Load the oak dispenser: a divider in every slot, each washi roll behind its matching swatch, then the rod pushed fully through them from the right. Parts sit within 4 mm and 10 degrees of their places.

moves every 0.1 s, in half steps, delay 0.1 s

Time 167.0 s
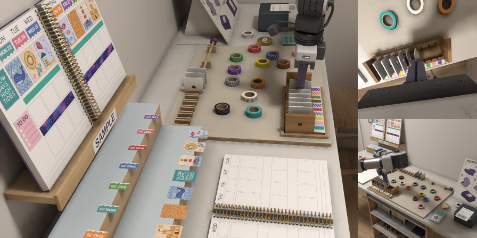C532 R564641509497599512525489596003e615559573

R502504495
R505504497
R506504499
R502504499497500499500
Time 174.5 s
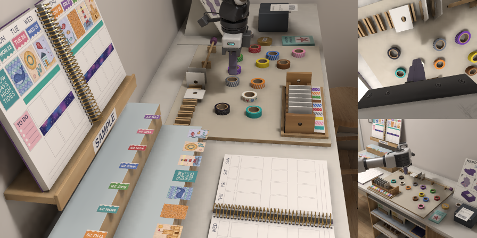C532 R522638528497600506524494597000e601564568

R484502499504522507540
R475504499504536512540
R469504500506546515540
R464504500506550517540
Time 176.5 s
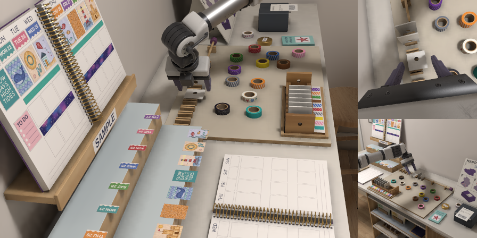C532 R494647528512584553597500477070e566572533

hold
hold
hold
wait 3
R496508500
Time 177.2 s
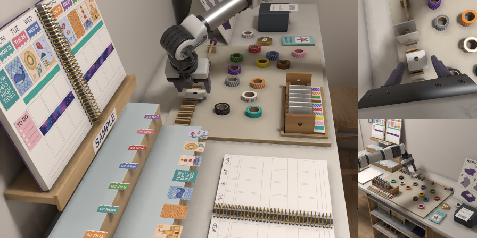C532 R494648528513584553597500476070e566573532

R492514497501500502500
R494520497
R496522497
R497520499
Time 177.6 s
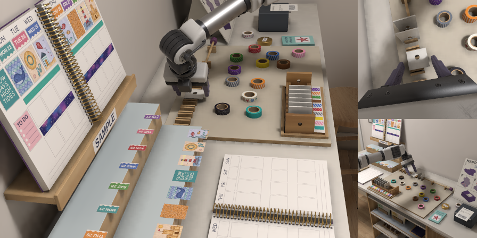C532 R493651528512584553597501476070e565575530

R499514498
hold
hold
R500500500498500501474
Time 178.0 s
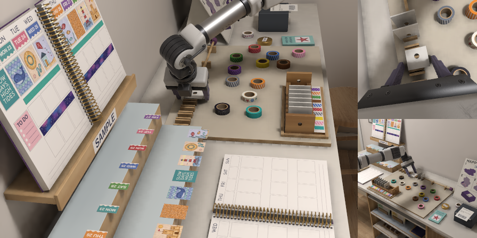C532 R493653527512584553597501476070e565577530

hold
hold
hold
hold
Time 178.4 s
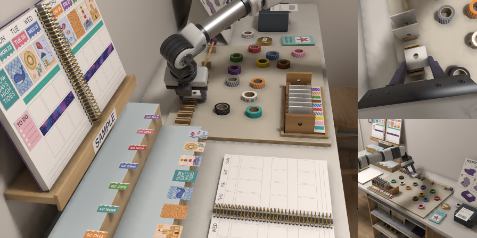C532 R493653527512584553597501476055e565576530

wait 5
R500486500
R501470502
R509452500495500503500
R521448496485500506500
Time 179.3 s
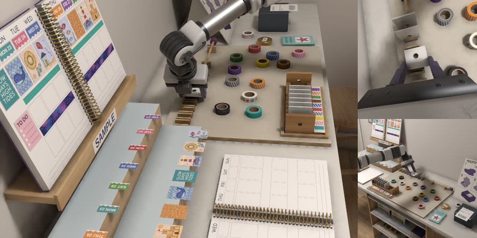C532 R493650527512584553597501476054e565575531

R539452493469500509500
R557460489456500511500e579482605
R568464488448500513500e596494612
R570470487447500514500e603510604
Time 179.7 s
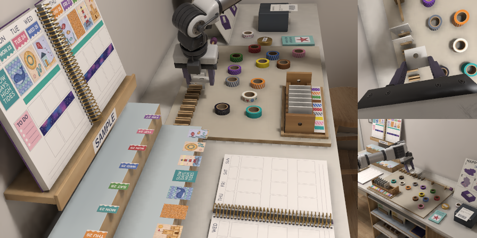C532 R501641526506593536597502477054e575568546

R569478485447498514500e606522592
R569486485447498514500
R569490485445500515500
R569492485445500515500
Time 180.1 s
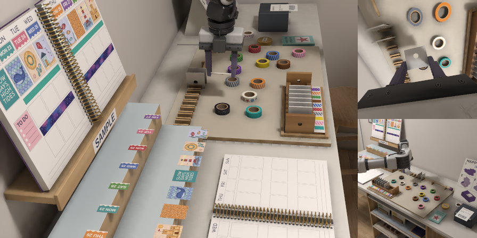C532 R515636523496600499597504477054e597572566

R569494485447498514500
R569494485447498514500
R569498485447498514500
R569500485447498514500
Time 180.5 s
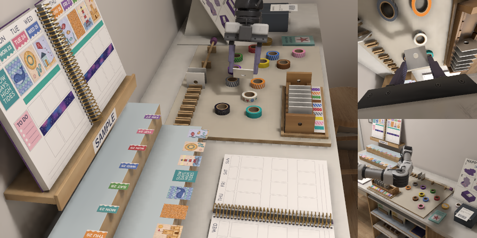C532 R530635520486592462597505476054e622586576

R569500485448498513500
R573498485451498514500
R587500482464500509500
R599502478480500506500
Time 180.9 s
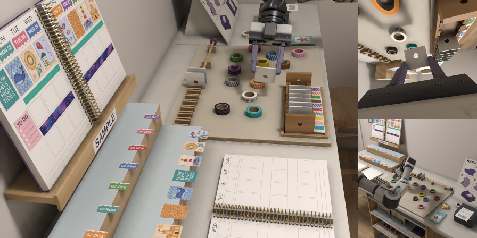C532 R545635517478570432597506475054e646606574

R590508478492498502500
R570512482
R538514491
R512514498
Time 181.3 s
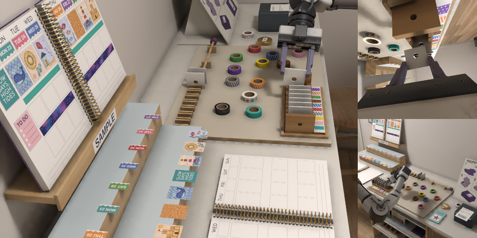C532 R563637513476562425597506475054e666614568

hold
hold
hold
hold
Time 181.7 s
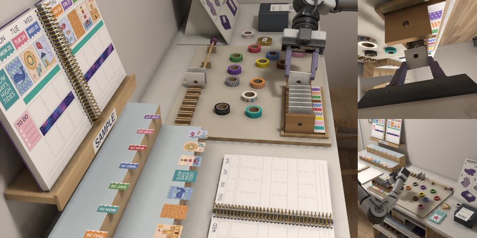C532 R565638513477562425597505475054e667614568

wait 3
R502508499
R504516498501500497500
R502514499
R500508500
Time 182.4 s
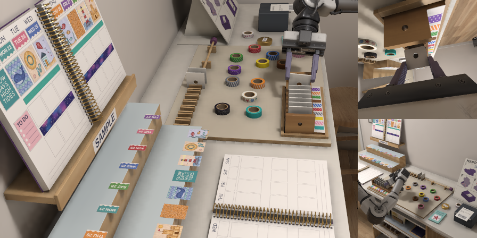C532 R565640513478563425597505475054e667614567

R500506500
R502506499
R500504496e499510498
R500502491
